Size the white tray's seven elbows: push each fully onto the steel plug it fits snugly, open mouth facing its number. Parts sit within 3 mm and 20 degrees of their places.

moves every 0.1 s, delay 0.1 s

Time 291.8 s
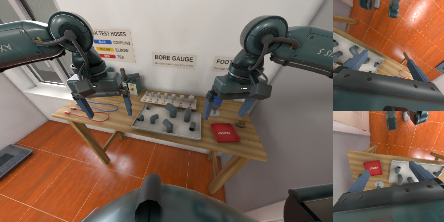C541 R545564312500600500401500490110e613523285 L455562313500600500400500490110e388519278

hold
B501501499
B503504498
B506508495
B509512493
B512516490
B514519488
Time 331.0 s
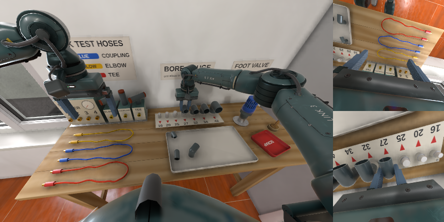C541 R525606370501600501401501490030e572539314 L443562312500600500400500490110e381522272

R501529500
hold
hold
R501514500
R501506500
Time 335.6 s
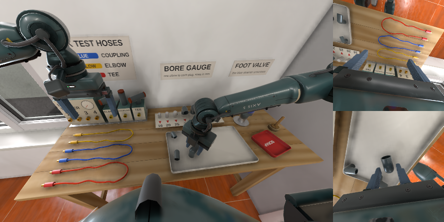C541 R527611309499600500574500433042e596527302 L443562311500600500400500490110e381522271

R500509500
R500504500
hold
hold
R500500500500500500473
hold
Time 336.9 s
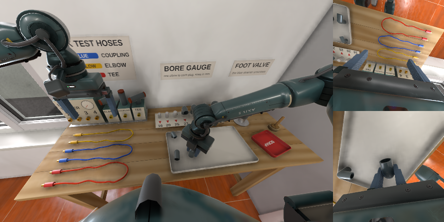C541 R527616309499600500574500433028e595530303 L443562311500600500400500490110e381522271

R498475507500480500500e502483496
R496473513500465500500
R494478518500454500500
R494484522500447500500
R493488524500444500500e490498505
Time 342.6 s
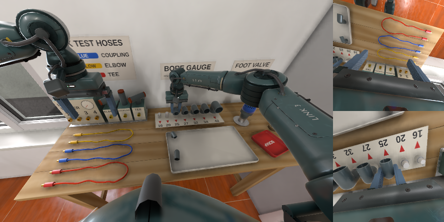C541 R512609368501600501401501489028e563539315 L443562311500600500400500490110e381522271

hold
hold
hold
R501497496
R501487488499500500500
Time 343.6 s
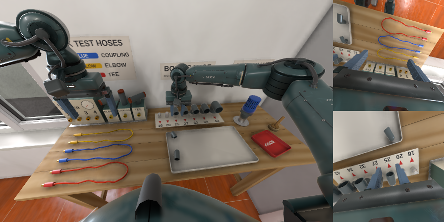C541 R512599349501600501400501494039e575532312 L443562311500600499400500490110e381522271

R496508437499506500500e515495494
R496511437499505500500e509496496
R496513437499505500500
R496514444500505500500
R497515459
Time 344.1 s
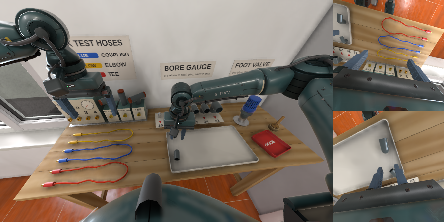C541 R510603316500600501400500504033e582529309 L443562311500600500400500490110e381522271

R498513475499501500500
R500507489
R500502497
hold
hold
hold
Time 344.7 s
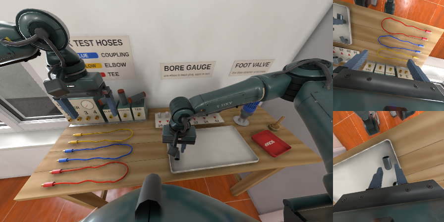C541 R509607306500600500400500506033e581531310 L443562311500600500400500490110e381522271

R501506501500501500500
R502513501
R502518501500501500500
R500519500
R500516500
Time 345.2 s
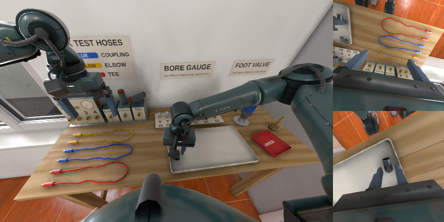C541 R510613307500600500400500507033e581534310 L443562311500600500400500490110e381522271

R500511501
R500505500
hold
R500500500
R500500500500500500467
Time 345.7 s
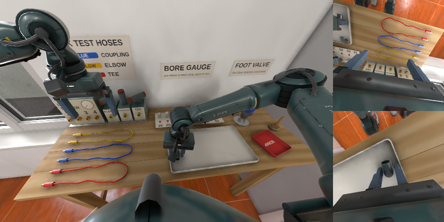C541 R510617306500600500400500507033e580537311 L443562311500600500400500490110e381522271

hold
R500500500
hold
hold
hold
R499486504
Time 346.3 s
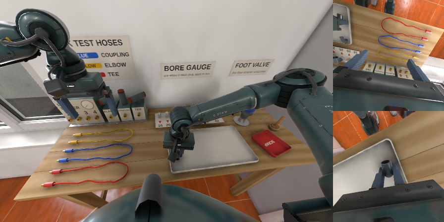C541 R510617307500600500400500507023e580537311 L443562311500600500400500490110e381522271

R498473510500499500500
R495469526500497500500e498482499
R493472542500495500500e495484500
R490481555500495500500
R489489561500494500500
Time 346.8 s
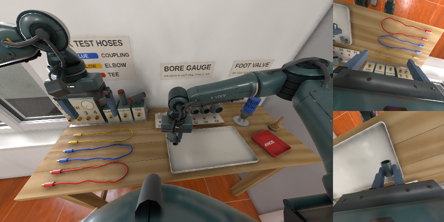C541 R508604320500600500400500502023e580530310 L443562311500600499400500490110e381521271

R489494564500494500500
R489496564500494500500
R489498564501494500500
R489500562501495500500
R492504550501497500500
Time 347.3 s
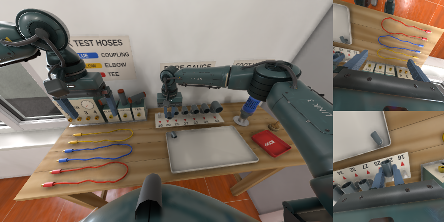C541 R502601354501600499400501492023e566534314 L443562311500600500400500490110e381522271

R494508534501498500500
R497506518
hold
hold
hold
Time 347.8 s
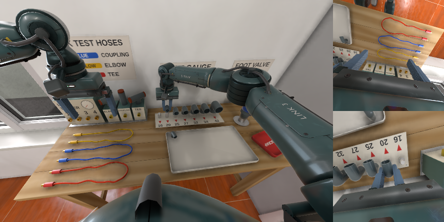C541 R500603367501600500401501489023e553538315 L443562311500600500400500490110e381522271

R500504500
R500507500
R500510500
R500510501
R500511500
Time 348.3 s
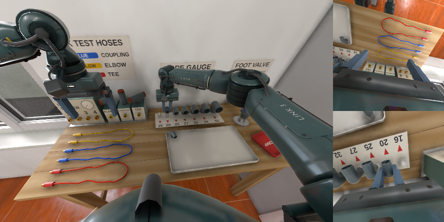C541 R500607367501600500401501489023e553539315 L443562311500600500400500490110e381522271

R500513500
R500517500
R500520500500500500500
R500523500
R500524500
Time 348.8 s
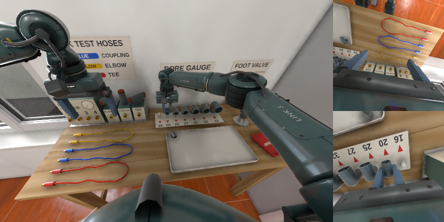C541 R500609368500600501401501490023e552541316 L443562312500600500400500490110e381522272

R500521500
hold
hold
R500512500
R500505500
R500502500
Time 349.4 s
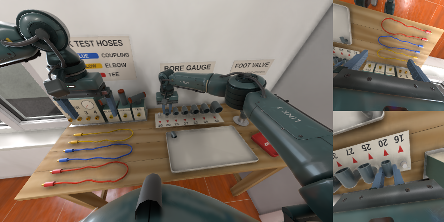C541 R500610367501600501401501490023e552542316 L443562311500600500400500490110e381522271

R500499500
hold
hold
R500499500500500500511
hold
hold
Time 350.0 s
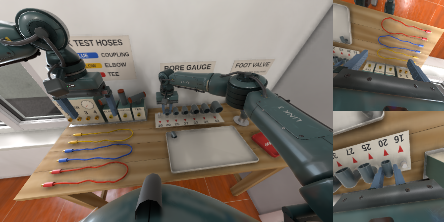C541 R500610367501600501401501490031e553541315 L443562311500600500400500490110e381521271

hold
R501496494499498500500
R503490484499496500500
R506487470500492500500e528483499
R510490456500486500500
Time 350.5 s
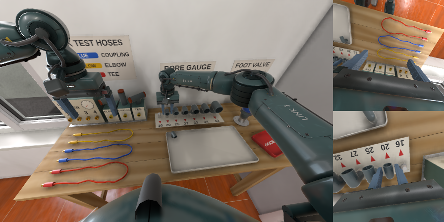C541 R501607362500600500401500486034e556540315 L443562311500600499400500490110e381522271

R513496447500483500496
R514502444500482500500
R512507451500485499500
R508511465499490499500
R505510480499495500500
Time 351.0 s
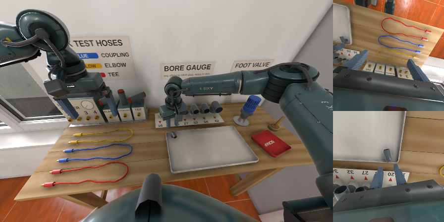C541 R506607336501600502409501459030e574534312 L443562311500600499400500490110e381522271

R502506491499498500500
hold
hold
hold
R500511501500501500500
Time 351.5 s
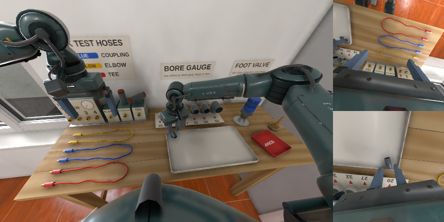C541 R507609333501600501410501456030e577535312 L443562311500600500400500490110e381522271

R499521501499502500500
R499522500
R500515500
R500507500
hold
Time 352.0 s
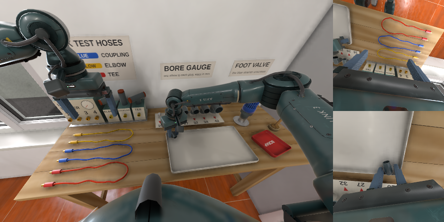C541 R507617333501600500409500458030e575539312 L443562311500600500400500490110e381522271

hold
R500500500500500500470
hold
hold
hold
hold
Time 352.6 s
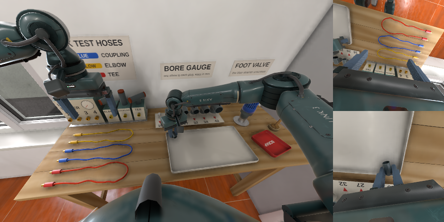C541 R507617333501600500409500458019e575540312 L443562311500600500400500490110e381522271

hold
R499486501500502500500
R497472504500504500500e501484499
R491463513500507501500e492480501
R485464523500510500500
R477472535500512500500
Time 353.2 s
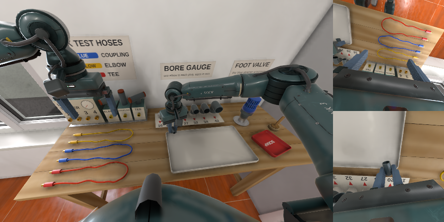C541 R506607335500600500407500463019e574534313 L443562311500600500400500490110e381522271

R472483544500512500500
R471495547500512500500
R473504547501512500500
R480510540501509500500
R487514529501506500500
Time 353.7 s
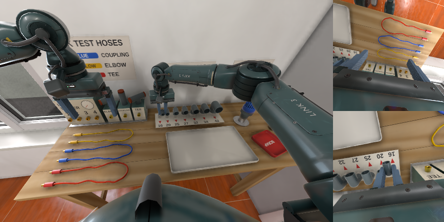C541 R492600357500600499401500484019e553535315 L443562311500600500400500490110e381522271

R494511517
R499506507
hold
hold
R500504500
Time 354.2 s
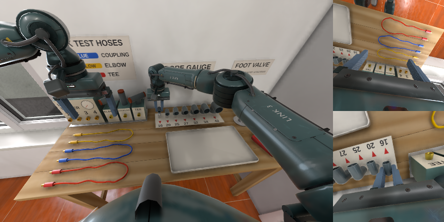C541 R489604366500600500401500490019e542539314 L443562311500600500400500490110e381522271

R500507500
R500510500
R500510500
R499512500
R500516500
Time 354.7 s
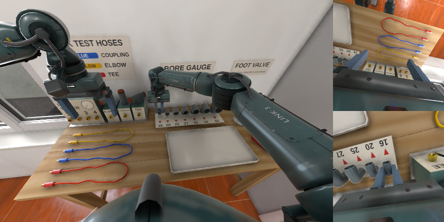C541 R489607366500600500401500489019e542541314 L443562311500600500400500490110e381522271

R500521500
R500523500
R501521500
hold
hold
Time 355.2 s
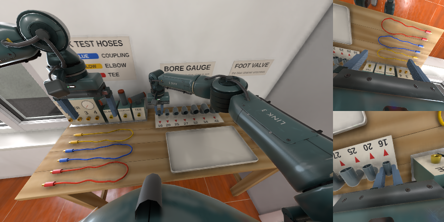C541 R489610366500600501401500490019e541543315 L443562312500600500400500490110e381522272

R500510500
R500504500
R500501500
R500499500
hold
hold
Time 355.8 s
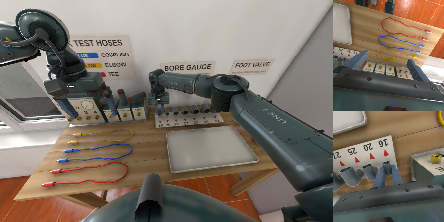C541 R489610366501600500401501490019e541542314 L443562311500600499400500490110e381522271

R500499500500500500511
hold
hold
hold
R501494498
R501483493
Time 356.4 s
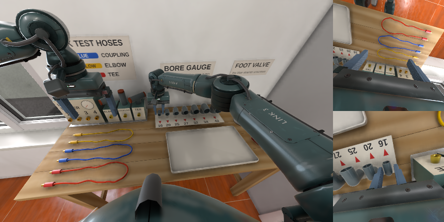C541 R489610366501600500401501490030e541542314 L443562311500600500400500490110e381522271

R502472487
R502466481
R503464477500499500540
R503465473
R503470473e519477497
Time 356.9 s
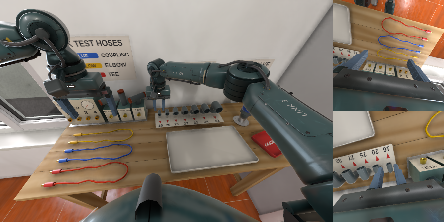C541 R490595358500600501401500489031e550533315 L443562311500600499400500490110e381522271

R503477477
R502485485
R501493493
hold
hold
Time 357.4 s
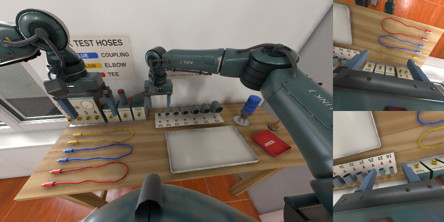C541 R491584348500600501401500489070e557525314 L443562311500600499400500490110e381522271

hold
hold
hold
hold
hold
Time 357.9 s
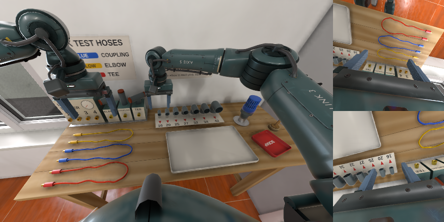C541 R491584348500600500401500489070e557525314 L443562311500600500400500490110e381522271

hold
hold
hold
hold
hold
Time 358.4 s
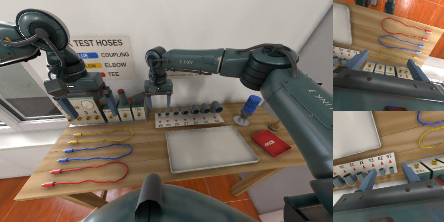C541 R491584348500600500401500489070e557525314 L443562311500600500400500490110e381522271

done
